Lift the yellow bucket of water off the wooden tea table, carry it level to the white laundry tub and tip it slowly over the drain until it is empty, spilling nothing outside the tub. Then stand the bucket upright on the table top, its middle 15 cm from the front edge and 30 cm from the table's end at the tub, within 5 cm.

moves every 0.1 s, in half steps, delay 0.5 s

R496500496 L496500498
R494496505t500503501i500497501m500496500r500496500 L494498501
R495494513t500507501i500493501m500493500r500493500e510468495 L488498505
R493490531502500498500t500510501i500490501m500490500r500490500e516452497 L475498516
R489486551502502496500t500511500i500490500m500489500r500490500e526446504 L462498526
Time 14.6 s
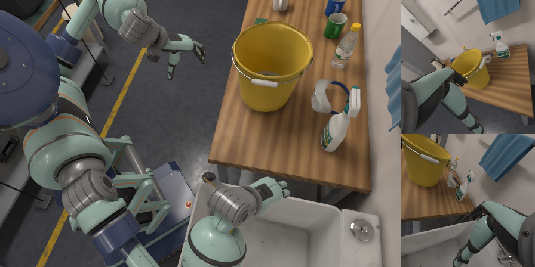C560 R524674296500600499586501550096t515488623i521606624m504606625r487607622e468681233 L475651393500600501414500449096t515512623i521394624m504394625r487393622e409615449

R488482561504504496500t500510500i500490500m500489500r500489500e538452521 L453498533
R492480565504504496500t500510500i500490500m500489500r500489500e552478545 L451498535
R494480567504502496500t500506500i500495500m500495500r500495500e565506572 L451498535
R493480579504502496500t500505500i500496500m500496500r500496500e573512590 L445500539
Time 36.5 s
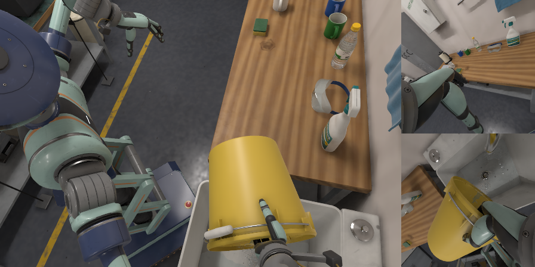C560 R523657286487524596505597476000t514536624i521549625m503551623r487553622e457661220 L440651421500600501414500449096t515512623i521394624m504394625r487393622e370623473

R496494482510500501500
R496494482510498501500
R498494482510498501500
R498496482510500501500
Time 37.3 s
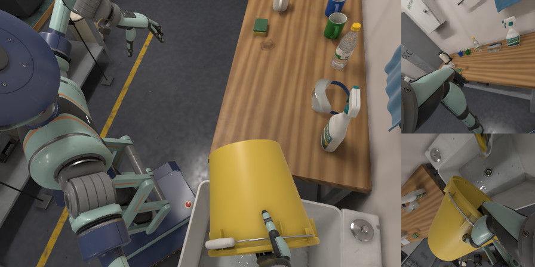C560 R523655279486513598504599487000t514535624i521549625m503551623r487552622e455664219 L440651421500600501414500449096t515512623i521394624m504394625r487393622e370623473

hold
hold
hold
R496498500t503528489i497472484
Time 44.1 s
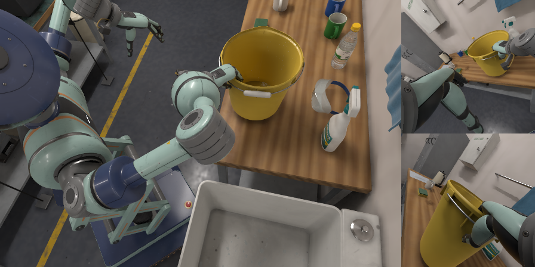C560 R513685405538590520577457548000t514533624i521547624m505550623r487552622e488612310 L440651421500600501414500449096t515512623i521394624m504394625r487393622e370623473

R500516500
R498512500
R496510498
R496506498
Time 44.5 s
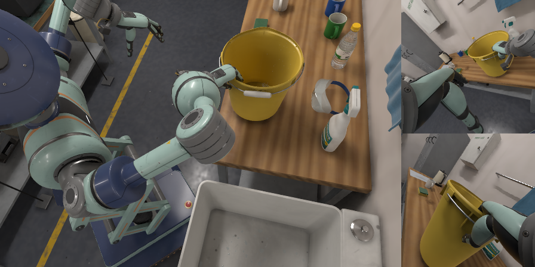C560 R513687406536591519578459548000t514533624i521547624m505550623r487552622e489613311 L440651421500600501414500449096t515512623i521394624m504394625r487393622e370623473

hold
hold
Rt504525491i498479488m500497498r501494497
R498502498498500502500t502510497i499492496m500499499r500498499
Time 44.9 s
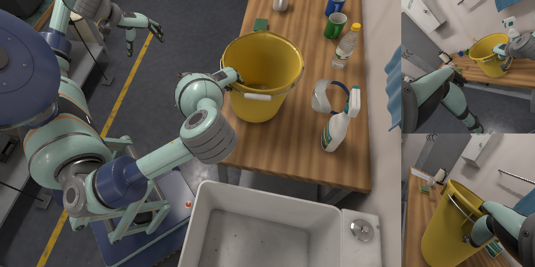C560 R513691406536591519578460548000t514534624i521547624m505550623r487552622e490616312 L440651421500600501414500449096t515512623i521394624m504394625r487393622e370623473

R498500498t500499500i500501500m500501500r500501500
R498498498
Rt500499500
R496496498t500499500i500500499m500501500r500501500
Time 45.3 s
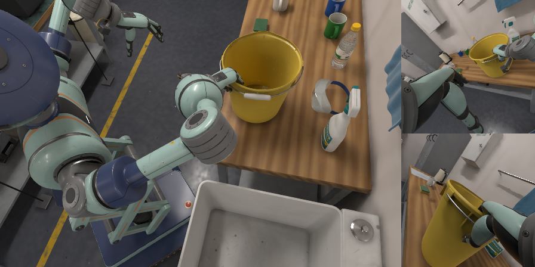C560 R513691406536591519578459548000t514534624i521547624m505550624r487552622e490616312 L440651421500600501414500449096t515512623i521394624m504394625r487393622e370623473

R496494498t500498500i500502500m500503500r500503500
R496492498t501495500i500509500m500508501r500508500e499504510
R498492498t501493499i500517500m500512501r501508499
R498492498t501492499i500517500m500514501r500511499
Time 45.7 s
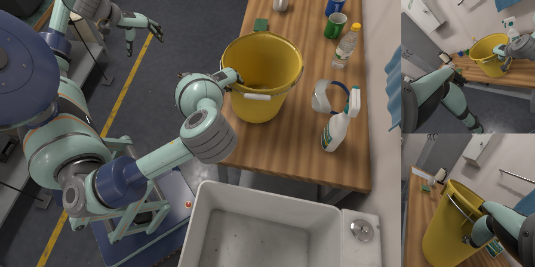C560 R513691406535592518578460549004t514532625i521549625m504551624r487553622e490616312 L440651421500600501414500449096t515512623i521394624m504394625r487393622e370623473

R498490496t501491500i500515501m500513501r500512500
R496484496t500490501i500511501m500512501r500514500
R494470499t500489500i500511500m500512500r500512500
R494456499t500490500i500510500m500511500r500511500
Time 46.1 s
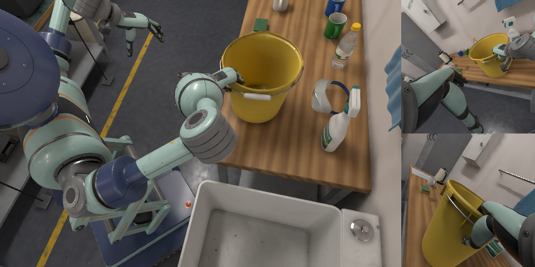C560 R513690406535592519578460548013t514528625i521554625m504557624r487559622e489614312 L440651421500600501414500449096t515512623i521394624m504394625r487393622e370623473

R494442497t500494500e489478495
R493430495t500498500e485470491
R491420495t500501500e483468488
R487416493e483472486
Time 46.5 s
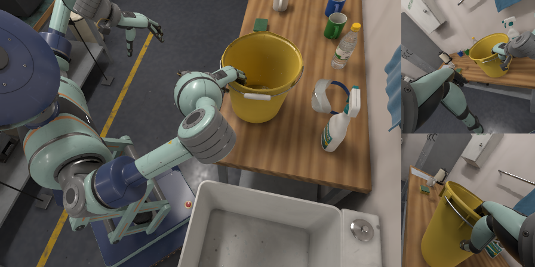C560 R513688406535592519578460548042t515517625i521574625m504573626r488574622e489613311 L440651421500600501414500449096t515512623i521394624m504394625r487393622e370623473

R481416490e481472486
R477416486e480472484
R466424479e480474484
R457434474
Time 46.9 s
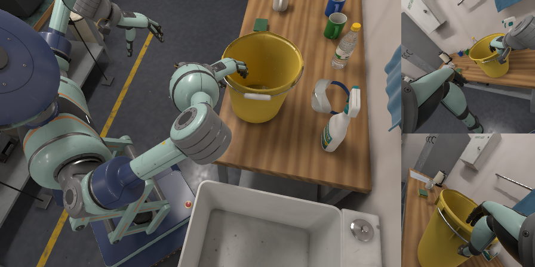C560 R512675405535592519578460548057t515510624i521582625m504582625r487582622e485605307 L440651421500600501414500449096t515512623i521394624m504394625r487393622e370623473

R451450472
R455466474
R466480479
R479488486
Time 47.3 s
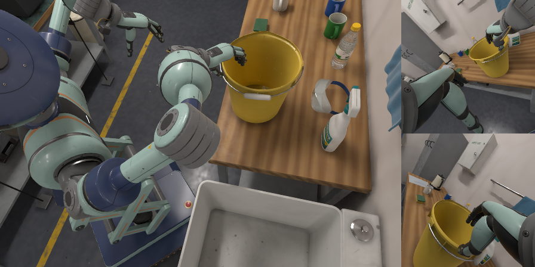C560 R508656403535592519578460548056t515511624i521582625m504582625r487582622e479597301 L440651421500600501414500449096t515512623i521394624m504394625r487393622e370623473

R487494493
hold
hold
hold
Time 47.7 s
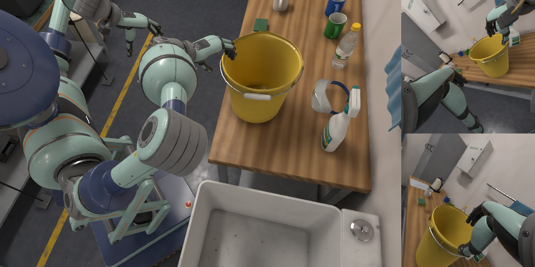C560 R500649398535592519578460548056t515511624i521582625m504582625r487582622e475592296 L440651421500600501414500449096t515512623i521394624m504394625r487393622e370623473

hold
hold
hold
hold
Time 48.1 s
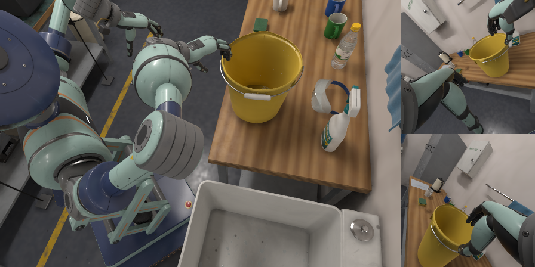C560 R498648397535592519578460548056t515511624i521582625m504582625r487582622e475592295 L440651421500600501414500449096t515512623i521394624m504394625r487393622e370623473

R498498498
hold
hold
hold
